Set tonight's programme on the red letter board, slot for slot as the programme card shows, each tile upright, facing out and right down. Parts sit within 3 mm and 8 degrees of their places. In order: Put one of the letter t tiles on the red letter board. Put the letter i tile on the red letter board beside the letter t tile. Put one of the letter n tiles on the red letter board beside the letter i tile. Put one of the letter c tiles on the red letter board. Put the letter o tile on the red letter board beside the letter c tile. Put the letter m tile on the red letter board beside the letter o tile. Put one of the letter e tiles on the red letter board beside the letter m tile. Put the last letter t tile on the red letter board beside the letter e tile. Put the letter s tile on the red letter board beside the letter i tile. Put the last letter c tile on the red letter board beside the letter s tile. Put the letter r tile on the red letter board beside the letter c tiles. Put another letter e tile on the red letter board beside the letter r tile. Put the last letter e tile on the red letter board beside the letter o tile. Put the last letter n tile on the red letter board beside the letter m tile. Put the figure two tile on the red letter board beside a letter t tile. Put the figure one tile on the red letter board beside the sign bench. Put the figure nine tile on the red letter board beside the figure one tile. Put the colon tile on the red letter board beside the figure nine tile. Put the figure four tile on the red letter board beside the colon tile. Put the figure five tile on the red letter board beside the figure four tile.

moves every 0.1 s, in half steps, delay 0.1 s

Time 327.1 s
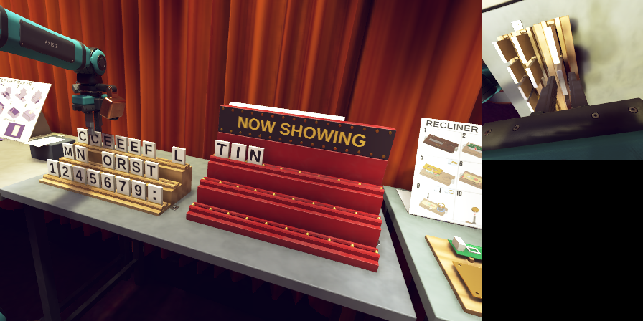C519 R382561478501600500533500595020

hold
hold
R499498498
hold
hold
R501500497
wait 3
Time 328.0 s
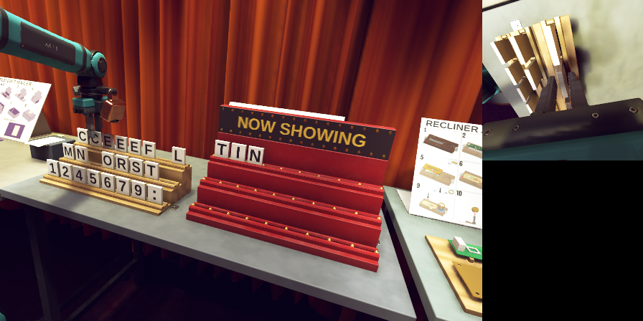C519 R382563477500600500533500595020

R500498500500500500480
hold
hold
hold
R499496498
R499484498
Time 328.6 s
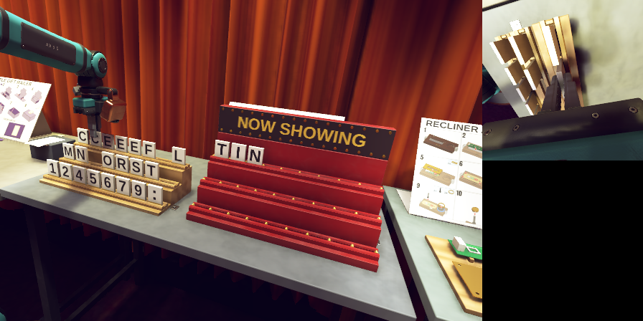C519 R382563478500600500533500595007

R499468498
R501438496
R501412496
R509390495
R521386493
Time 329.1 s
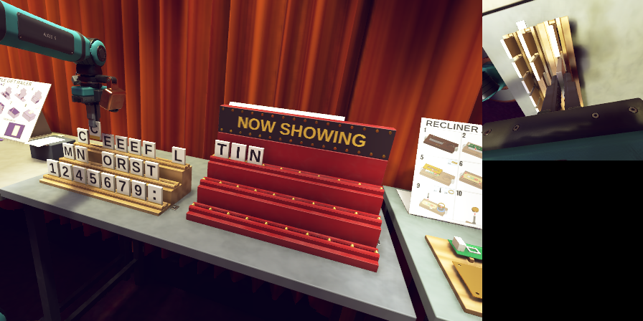C519 R383552477500600500533499595007

R552402484
R584424473
R610450462
R623470458502500499500
R627486456503500497500
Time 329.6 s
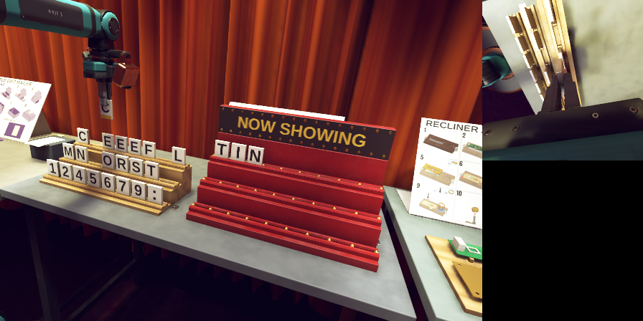C519 R398534473500600501533500595007

R629494456505500496500
R631496455505500496500
R631498455507500496500
R631498455507500496500
R630498453509500495500
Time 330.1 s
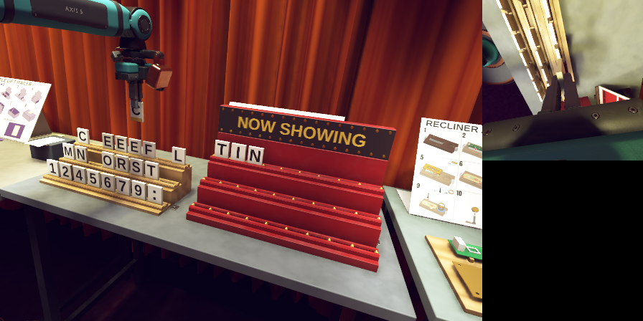C519 R426533464501600505532495595007

R630498453509500495500
R629498452508502493500
R628500454508500493500
R628500454509500495500
R629500456509500495500
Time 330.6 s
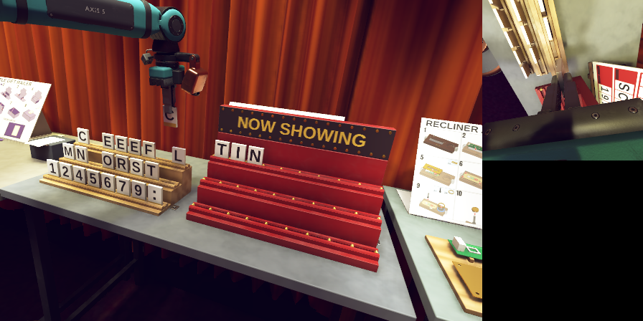C519 R454532454503599511532488594007

R630498454509502495500
R630498453509502495500
R630498453509500495500
R628498454509500495500
R628500454507500495500
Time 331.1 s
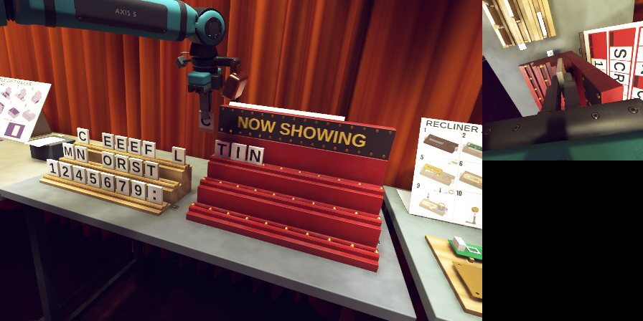C519 R482532444506598518532481593007

R628498454507500496500
R629500456507500496500
R629498456
R629500456505502496500
R629504456
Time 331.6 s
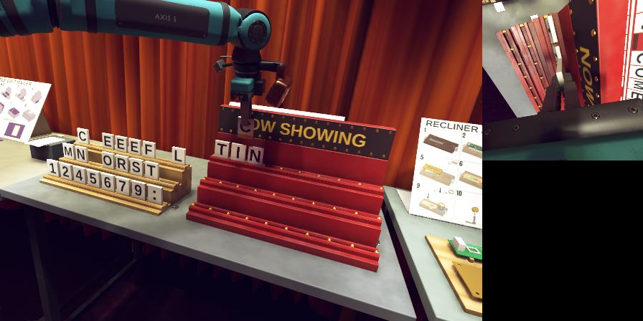C519 R510532435508597523531475592007

R625510457
R618526461
R606544465
R576560474
R545564482
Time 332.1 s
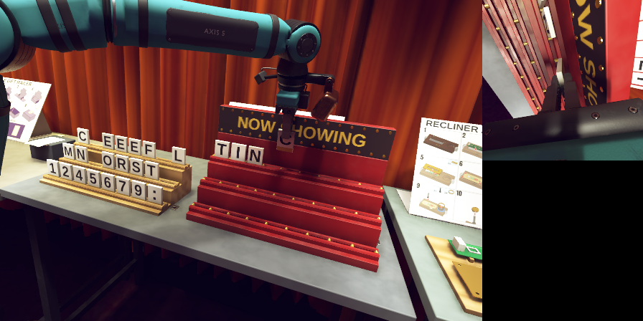C519 R537538427508597524532474591007

R516552492
R503536497
R499518498
hold
hold
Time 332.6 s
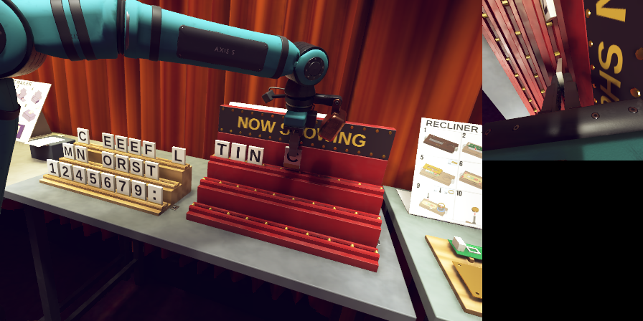C519 R541548425509597524532474591007

hold
hold
hold
hold
R495496498
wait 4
R499500498
R499504498
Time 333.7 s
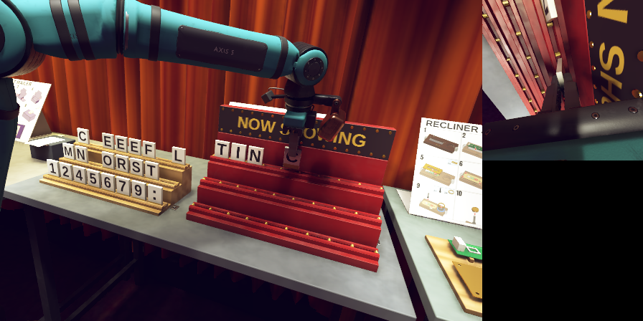C519 R541548425509597524532474591007

R497508499
R497508499
R497508499
R497508499
R497508499
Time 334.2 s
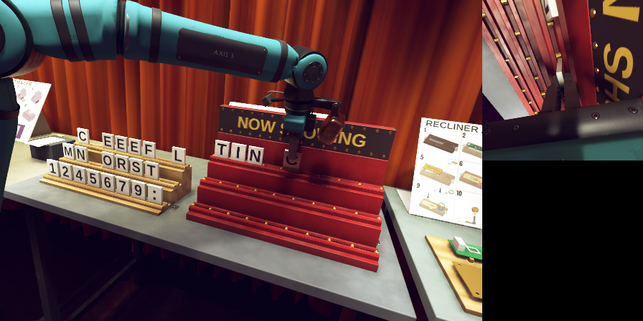C519 R541550425509597524532474591007

R497508499
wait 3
R499498498
hold
hold
R499498498502500499513
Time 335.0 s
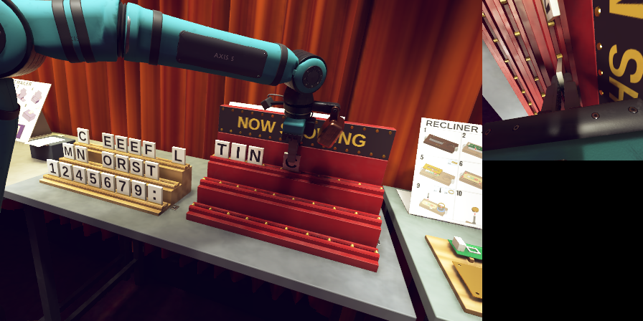C519 R541552425508597524532474591007

hold
hold
hold
R497494503504500499500
R501492508509500497500
R503490514515500495500
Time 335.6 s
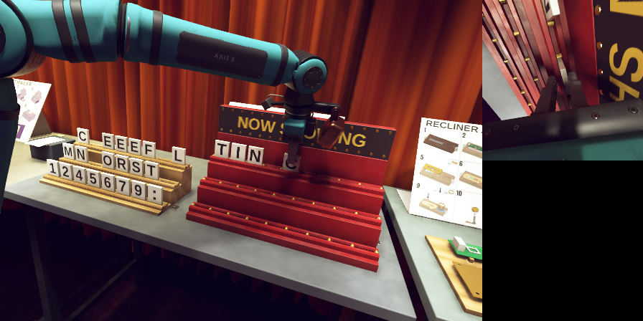C519 R541552426509596525532473591020

R503490516517500494500
R503490514515500495500
R502492512513500495500
R499488504
R497478497
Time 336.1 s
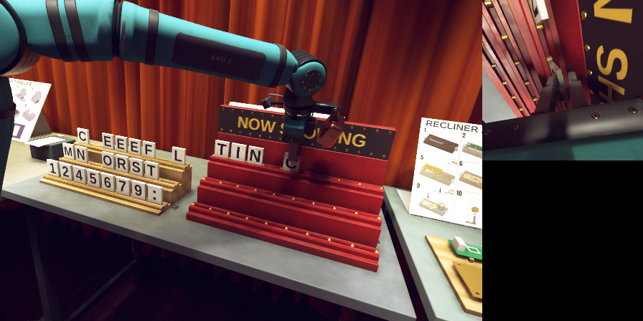C519 R542551429512593535531463588020

R487462486
R474444480
R447440482
R414450492
R387474505498500501500
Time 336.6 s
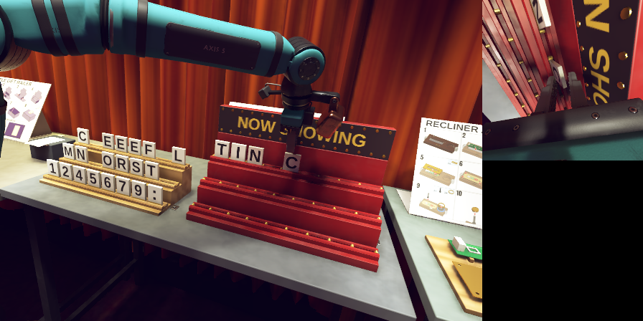C519 R538543427512592537530461587020

R374494516496500501500
R370508522492500503500
R369516525491500503500
R367518525489500504500
R368520527487498505500
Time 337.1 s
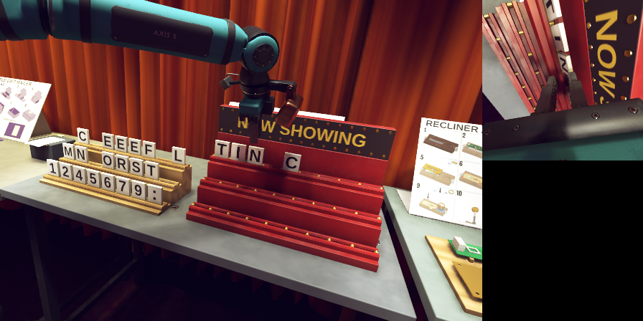C519 R512541430512593533531465588020

R369520527485498505500
R369520526485500505500
R369518526484500508500
R367518527484500508500
R370520528484500508500
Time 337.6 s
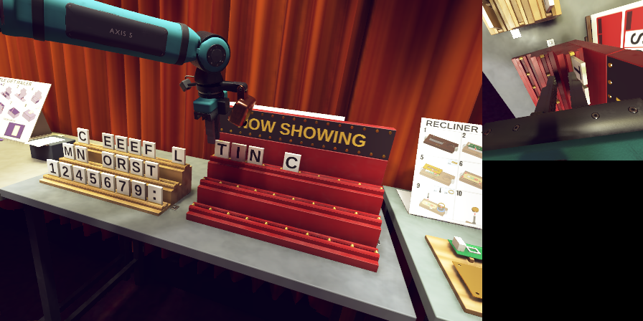C519 R484546436509597523532475592020

R368520527483500506500
R369520526483500506500
R368520527486498507500
R370520528486498507500
R370520528487500506500
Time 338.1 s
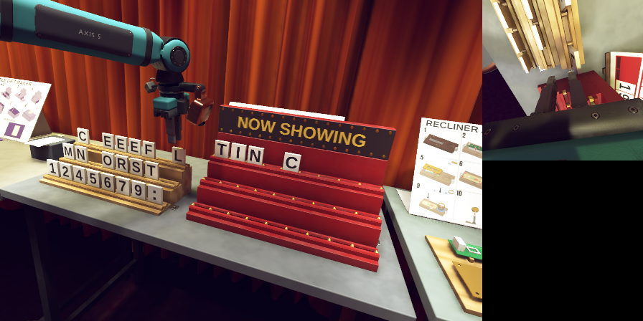C519 R455551443505599510533489594020

R368520528489500506500
R368520528491500505500
R369522526493500505500
R370524528495500504500
R376530526
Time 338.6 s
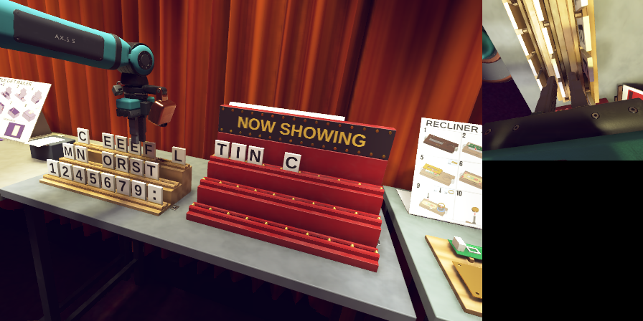C519 R427556449502600502533498594020

R384540526
R409550519
R441560512
R472558505
R491546503
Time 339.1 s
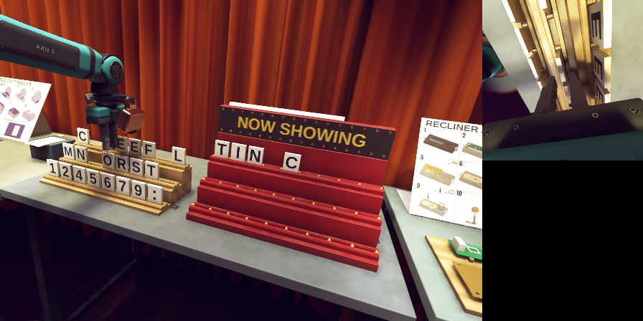C519 R404566454501600500533499595020

R498528501
hold
R499502498
hold
hold
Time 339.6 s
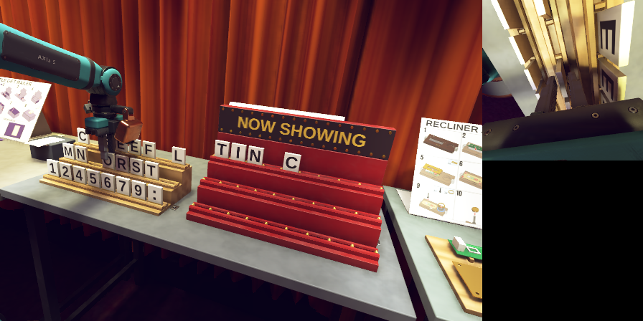C519 R403573455500600501533499595020

R499498498498500501500
R499498498498500501480
hold
hold
hold
R499496498
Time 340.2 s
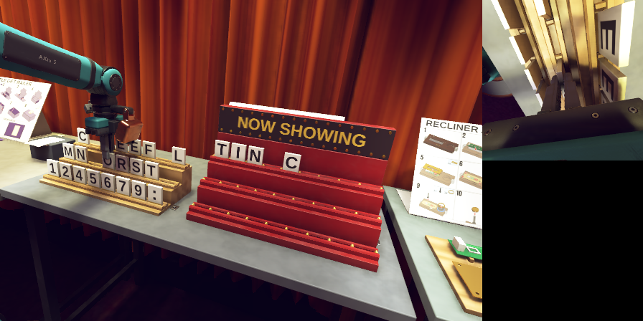C519 R403573454500600500533500595007

R499484498
R499468498
R499438498
R502410499
R513388495
R529382492
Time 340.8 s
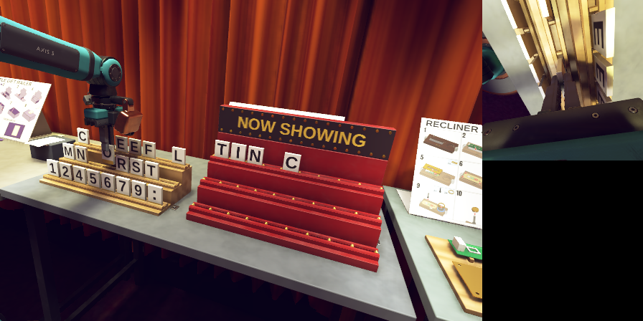C519 R403564455500600500533500595007

R561396485
R590416479502500499500
R614440473
R625456470504500499500
R631468469503500497500
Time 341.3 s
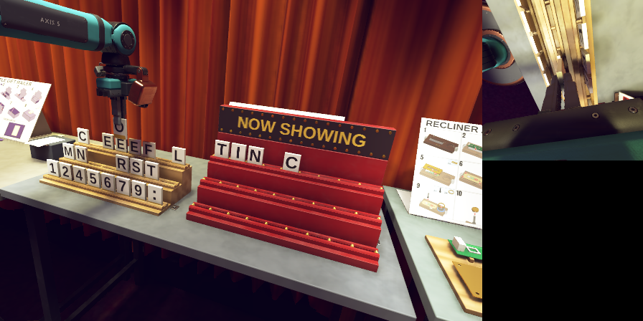C519 R417543452500600501533499595007

R633472469505500496500
R635476468507500495500
R634474466507500495500
R634476466509500495500
R632476467509500495500
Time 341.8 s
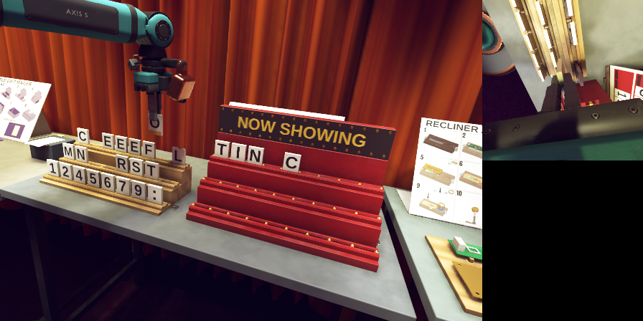C519 R446536445501600505533495594007

R633476467511500494500
R633478467508500493500
R634476467508500493500
R634476467509500495500
R633476467511500494500
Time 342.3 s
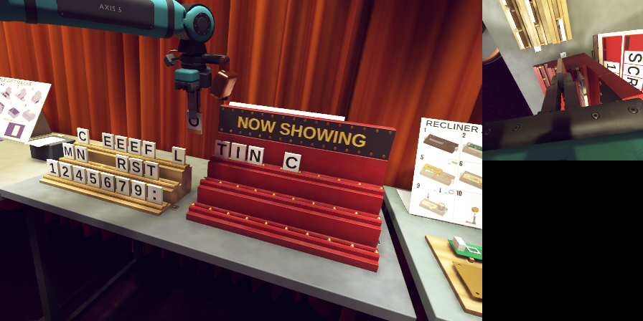C519 R475531439504599512532487594007

R632478466511502494500
R632478466509502495500
R632476465509500495500
R632476467508500497500
R631476468507500496500
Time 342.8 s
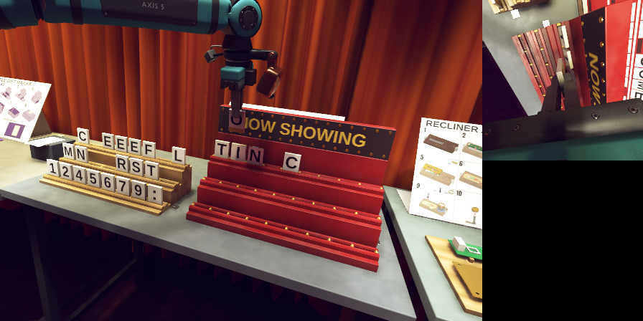C519 R504526432506598520532479593007

R631476468505500496500
R631478470505500496500
R631484470
R628494471
R616516473502502499500
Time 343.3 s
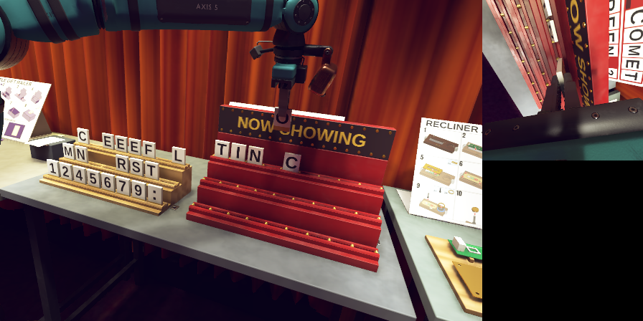C519 R533522425508597524531475592007

R596542478
R562574485
R531598491
R509600495
R499588498
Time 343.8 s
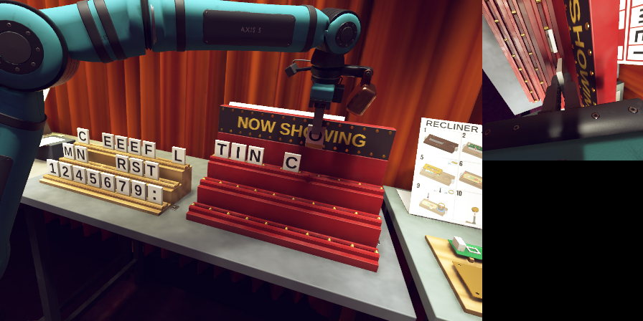C519 R553533421508597524532474591007

R497564499
R497542499
R497520499
hold
hold
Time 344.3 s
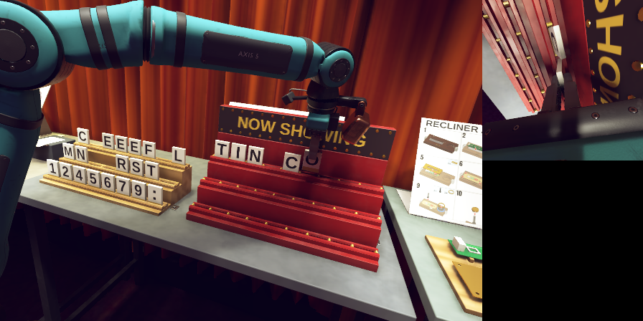C519 R553547421508597524532474591007

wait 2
R499500496
R499504496
R499508496
R497510499
R497510499
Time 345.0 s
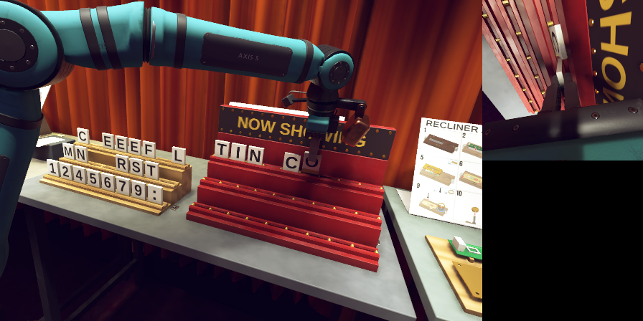C519 R553549421508597524532474591007

R498508501
R500508500
R500506500
R499504498
hold
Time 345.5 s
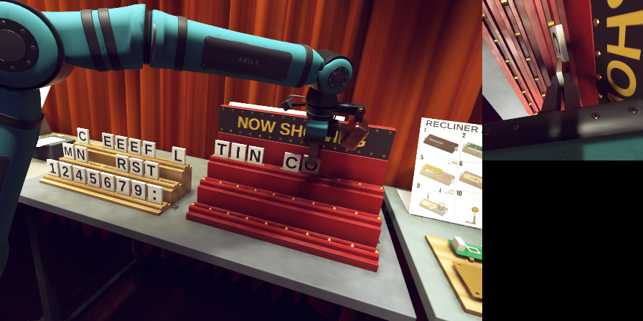C519 R553551421508597524532474591007

hold
hold
R499498498501500497513
hold
hold
R497496499500500500500
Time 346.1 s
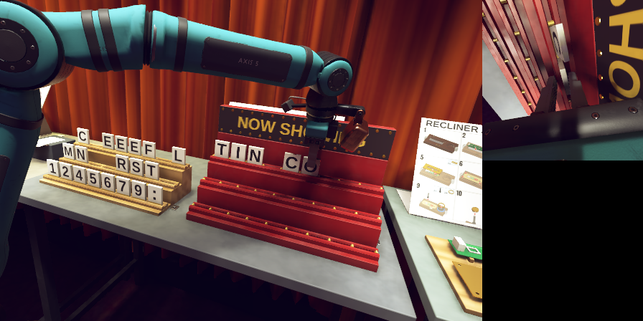C519 R553552421508597525532474591020

R499494503504500499500
R501492508509500497500
R503492514515500495500
R503490516517500494500
R503492516517500494500
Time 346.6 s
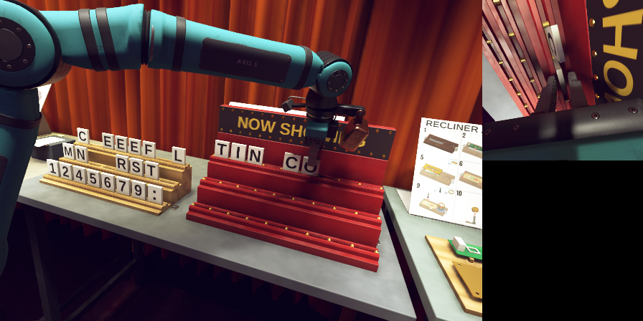C519 R554551423510595530531468590020

R502492512513500495500
R499486503
R496476495
R487460486
R472442480
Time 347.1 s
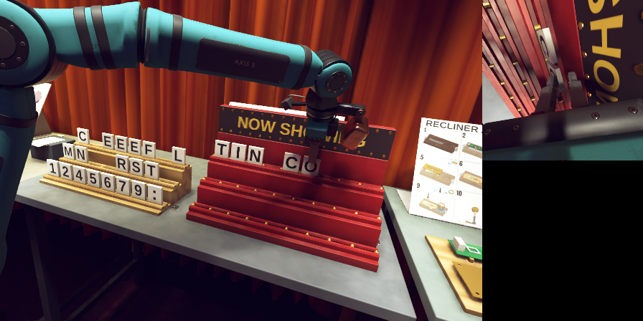C519 R554549425512592537530461587020

R444438484
R410450495
R382470509
R369490520498500501500
R366502528496500501500
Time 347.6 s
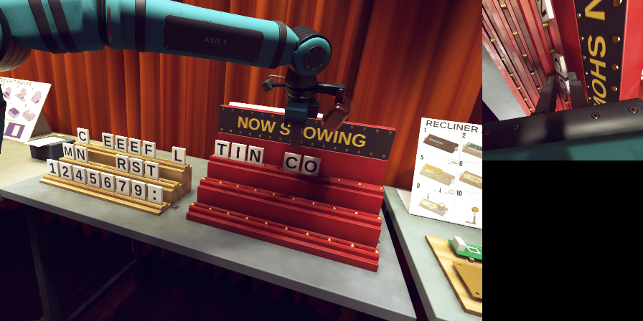C519 R538539424513592537530461587020

R367510531494500502500
R365512532494500502500
R367514531492500503500
R365514532491500503500
R365514532491500503500
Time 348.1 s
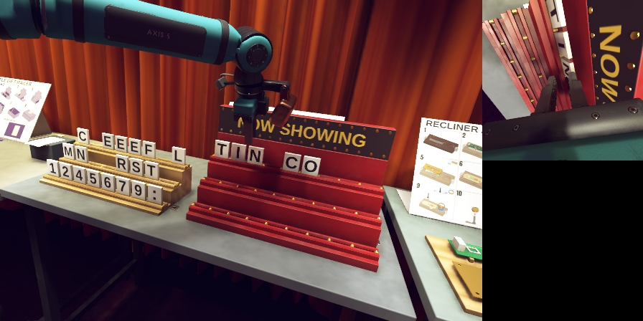C519 R509542431512594532531466589020

R365514532489500506500
R367514531489498506500
R367514532489498506500
R365514532489498504500
R365514532487500505500
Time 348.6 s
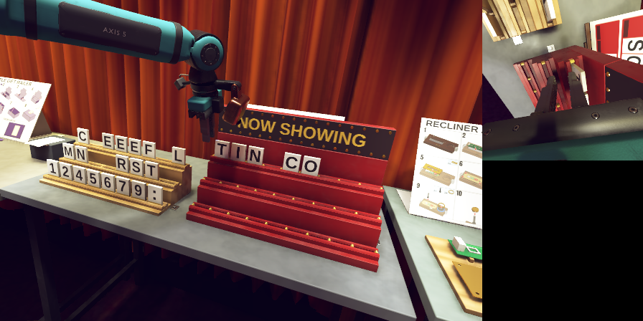C519 R480546438509597524531474591020

R365514532487500506500
R366514533487500506500
R365514532487500506500
R365514532489500506500
R368514533489500506500
